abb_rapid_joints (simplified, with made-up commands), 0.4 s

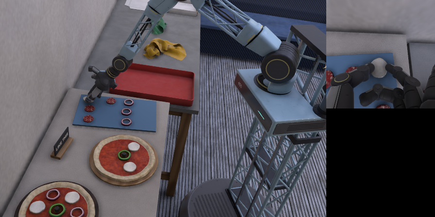R joints 40 62 11 95 -6 -10 79, 787 -412 42, 54 -19 -82, -34 -94 -1, 26, tips 0 -27 175, 30 128 154, 0 22 181, -30 -25 119. Torso joints 711. Camera 908 1061 1162, -26 -74 -62, -96 24 12
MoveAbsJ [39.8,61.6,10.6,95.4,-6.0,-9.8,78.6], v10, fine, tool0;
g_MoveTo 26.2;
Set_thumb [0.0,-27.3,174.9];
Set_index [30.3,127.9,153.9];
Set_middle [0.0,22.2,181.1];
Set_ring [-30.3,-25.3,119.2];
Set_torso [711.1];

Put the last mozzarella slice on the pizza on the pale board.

MoveAbsJ [39.9,60.9,10.7,95.7,-5.9,-9.4,78.6], v20, fine, tool0;
g_MoveTo 11.3;
Set_thumb [0.0,-23.4,173.9];
Set_index [30.3,128.9,152.9];
Set_middle [0.0,16.1,179.3];
Set_ring [-30.3,-24.8,119.0];
